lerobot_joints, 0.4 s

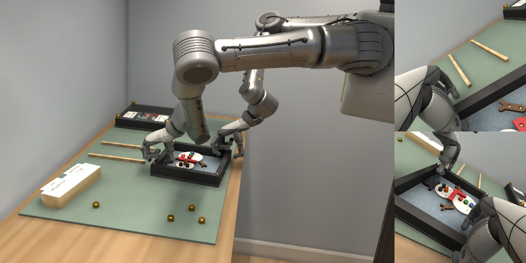R joints 85 25 -110 110 -152 60 -61, 485 29 40, -3 12 -99, 97 25 0, 27, tips 15 20 122, 17 81 123, 7 47 79, -11 44 69. L joints 74 51 -118 102 18 -49 131, 659 211 40, 3 -12 -99, -97 -25 0, 27, tips 15 -21 122, 17 -81 123, 7 -47 79, -11 -45 69. Torso joints 802. Base. Camera -32 1288 635, 43 -83 -35, -88 -47 6
{"right_j1.pos": 85.0, "right_j2.pos": 24.8, "right_j3.pos": -109.8, "right_j4.pos": 109.6, "right_j5.pos": -151.7, "right_j6.pos": 59.7, "right_j7.pos": -60.7, "right_grip.pos": 26, "right_thumb_x.pos": 14.8, "right_thumb_y.pos": 20.4, "right_thumb_z.pos": 122.0, "right_index_x.pos": 16.6, "right_index_y.pos": 80.7, "right_index_z.pos": 123.4, "right_middle_x.pos": 7.1, "right_middle_y.pos": 46.8, "right_middle_z.pos": 78.6, "right_ring_x.pos": -10.6, "right_ring_y.pos": 44.2, "right_ring_z.pos": 69.2, "left_j1.pos": 74.2, "left_j2.pos": 51.1, "left_j3.pos": -117.8, "left_j4.pos": 102.1, "left_j5.pos": 18.1, "left_j6.pos": -48.9, "left_j7.pos": 130.7, "left_grip.pos": 26, "left_thumb_x.pos": 14.8, "left_thumb_y.pos": -20.6, "left_thumb_z.pos": 122.2, "left_index_x.pos": 16.6, "left_index_y.pos": -80.7, "left_index_z.pos": 123.5, "left_middle_x.pos": 6.9, "left_middle_y.pos": -46.6, "left_middle_z.pos": 78.6, "left_ring_x.pos": -10.9, "left_ring_y.pos": -44.6, "left_ring_z.pos": 69.4, "t1.pos": 802.0, "forward.pos": 0.0, "left.pos": 0.0, "turn_left.pos": 0.0}

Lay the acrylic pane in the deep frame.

{"right_j1.pos": 85.2, "right_j2.pos": 24.9, "right_j3.pos": -109.8, "right_j4.pos": 109.7, "right_j5.pos": -151.6, "right_j6.pos": 59.8, "right_j7.pos": -60.8, "right_grip.pos": 27, "right_thumb_x.pos": 14.7, "right_thumb_y.pos": 20.5, "right_thumb_z.pos": 122.1, "right_index_x.pos": 16.5, "right_index_y.pos": 80.7, "right_index_z.pos": 123.4, "right_middle_x.pos": 7.1, "right_middle_y.pos": 46.8, "right_middle_z.pos": 80.0, "right_ring_x.pos": -10.8, "right_ring_y.pos": 44.0, "right_ring_z.pos": 70.6, "left_j1.pos": 74.4, "left_j2.pos": 51.2, "left_j3.pos": -117.7, "left_j4.pos": 102.4, "left_j5.pos": 18.3, "left_j6.pos": -49.0, "left_j7.pos": 130.6, "left_grip.pos": 27, "left_thumb_x.pos": 14.6, "left_thumb_y.pos": -20.7, "left_thumb_z.pos": 122.2, "left_index_x.pos": 16.4, "left_index_y.pos": -80.6, "left_index_z.pos": 123.7, "left_middle_x.pos": 6.9, "left_middle_y.pos": -46.6, "left_middle_z.pos": 80.1, "left_ring_x.pos": -10.5, "left_ring_y.pos": -43.4, "left_ring_z.pos": 70.7, "t1.pos": 802.1, "forward.pos": -0.1, "left.pos": -0.1, "turn_left.pos": 0.0}
